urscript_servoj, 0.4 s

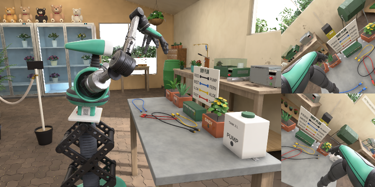R joints 130 49 -61 99 -89 115 -131, 413 -208 1321, -1 0 -100, 100 0 -1, 96, tips 15 -12 123, 21 106 124, 4 106 125, -13 107 122, -28 104 102. L joints 134 41 -64 83 86 -115 41, 453 203 1361, 0 0 -100, -100 0 0, 96, tips 15 12 123, 21 -106 124, 4 -106 125, -13 -107 122, -28 -104 102. Torso joints 233. Base. Camera 195 -1319 1324, 11 97 -21, 99 -12 -2
servoj([2.2757, 0.8580, -1.0715, 1.7228, -1.5503, 2.0154, -2.2837]) # right
rq_move(0) # right
set_thumb([0.015, -0.012, 0.123]) # right
set_index([0.021, 0.106, 0.124]) # right
set_middle([0.004, 0.106, 0.125]) # right
set_ring([-0.013, 0.107, 0.122]) # right
set_little([-0.028, 0.104, 0.102]) # right
servoj([2.3361, 0.7214, -1.1149, 1.4543, 1.5008, -2.0069, 0.7162]) # left
rq_move(0) # left
set_thumb([0.015, 0.012, 0.123]) # left
set_index([0.021, -0.106, 0.124]) # left
set_middle([0.004, -0.106, 0.125]) # left
set_ring([-0.013, -0.107, 0.122]) # left
set_little([-0.028, -0.104, 0.102]) # left
set_torso([0.233])
set_base([0.000, 0.000, 0.0000])

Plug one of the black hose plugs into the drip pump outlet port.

servoj([2.2801, 0.8547, -1.0699, 1.7269, -1.5478, 2.0192, -2.2766]) # right
servoj([2.3373, 0.7289, -1.1114, 1.4616, 1.5042, -2.0095, 0.7175]) # left
set_base([0.017, -0.014, 0.0231])
